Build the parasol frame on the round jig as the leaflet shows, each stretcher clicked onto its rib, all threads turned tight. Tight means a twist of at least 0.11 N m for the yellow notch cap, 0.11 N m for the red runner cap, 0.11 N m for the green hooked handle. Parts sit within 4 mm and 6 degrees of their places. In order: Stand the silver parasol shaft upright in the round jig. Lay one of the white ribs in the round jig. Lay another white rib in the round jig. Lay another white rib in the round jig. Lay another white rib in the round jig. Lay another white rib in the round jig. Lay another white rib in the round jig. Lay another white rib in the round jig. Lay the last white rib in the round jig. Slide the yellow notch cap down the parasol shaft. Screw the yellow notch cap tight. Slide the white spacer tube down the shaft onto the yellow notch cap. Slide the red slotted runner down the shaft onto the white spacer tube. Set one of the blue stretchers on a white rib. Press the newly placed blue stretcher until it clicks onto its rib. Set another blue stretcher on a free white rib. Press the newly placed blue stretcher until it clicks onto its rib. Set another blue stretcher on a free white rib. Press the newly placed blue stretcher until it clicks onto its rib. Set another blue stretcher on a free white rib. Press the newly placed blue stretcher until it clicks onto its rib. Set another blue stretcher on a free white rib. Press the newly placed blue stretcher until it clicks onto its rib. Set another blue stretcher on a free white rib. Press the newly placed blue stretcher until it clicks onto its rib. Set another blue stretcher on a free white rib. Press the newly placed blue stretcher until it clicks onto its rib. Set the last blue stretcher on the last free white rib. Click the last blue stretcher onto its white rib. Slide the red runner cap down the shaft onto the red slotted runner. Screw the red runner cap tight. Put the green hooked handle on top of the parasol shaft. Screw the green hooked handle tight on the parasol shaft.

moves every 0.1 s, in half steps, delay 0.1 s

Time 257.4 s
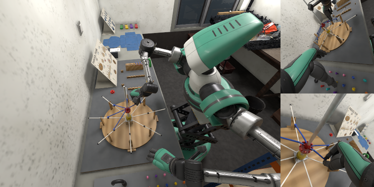C547 R489672391499600500426500568000t515536625i517550625m507544568r490541561l479540555e508610458 L523664297500600500568500427096t515512623i521394624m504394625r488393622l472396602e620611273

R501502502t501505499e503486497
R499500503t500502499e504486499
Rt500499500i500501500e504484500
Rt500499500i500502501
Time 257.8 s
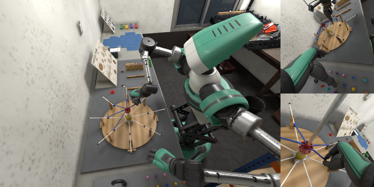C547 R489673391499600500427499568000t515535625i517550625m507544568r490541561l479540555e509607457 L523664297500600500568500427096t515512623i521394624m504394625r488393622l472396602e620611273

Rt500499500i499503501
Rt500498499i499504501
Rt500495500i499507501m500500501r500500501l500500501
Rt500495500i498513501m500500503r500500502l500500502
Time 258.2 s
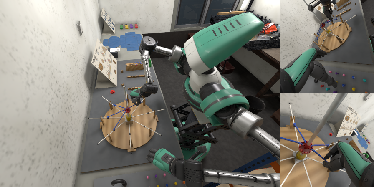C547 R489673391499600500427499568000t515533624i516552626m507544568r490541561l479540555e509606456 L523664297500600500568500427096t515512623i521394624m504394625r488393622l472396602e620610273

Rt500498500i498512501m500500505r500499503
Rt501501500i499510501r500500502l500500502
Rt500504500i499506500m500500503r500500502
Rt500503500i499505500r500500502l500500502
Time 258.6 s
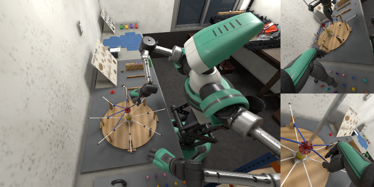C547 R489673391499600500427499568006t515531625i515559627m507544573r490540564l479540557e509606456 L523664297500600500568500427096t515512623i521394624m504394625r488393622l472396602e620610273

Ri499505500
Ri499505500l500499501
Ri499505500
Ri499505500
Ri499505500l501499501
Ri499505500
Ri499505500
Ri499504500
Ri499504500
Ri499504500
Ri499505500
Ri499505500
Ri499505500
Ri499505500
Ri499505500
Ri499505500
Ri499505500
Ri499504500
Ri499504500
Ri499504500
Ri499505500
Ri499505500
Ri499505500
Ri499505500
Ri499505500
Ri499505500
Ri499505500
Ri499504500
Ri499504500
Ri499504500
Ri499505500
Ri499505500
Ri499505500
Ri499505500
Ri499505500
Ri499505500
Ri499505500
Ri499504500
Ri499504500
Ri499504500
R500498500i499505500
R500492500i499505500e503490501
R501486502500494500500t500503500i500501499e509476507
